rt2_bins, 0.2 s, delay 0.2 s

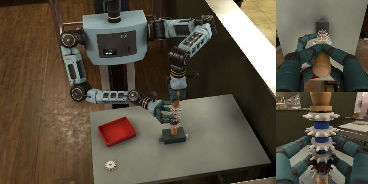R 506 212 153, 71 70 0, 70 -71 0, 40, tips 19 -28 130, 19 28 131, -19 17 130, -19 -18 130. L 508 214 264, 0 0 -100, 100 0 0, 0, tips 19 5 131, 19 -6 131, -19 -6 131, -19 6 131. Base. Camera 1501 -85 1200, -75 10 -66, 16 99 -3

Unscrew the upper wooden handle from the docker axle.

0 128 128 128 128 128 128 196 128 128 128 128 128 128 128 128 128 128 128 128 128 128 128 128 128 218 255 128 128 128 128 128 128 128 128 128 128 128 128 128 128 128
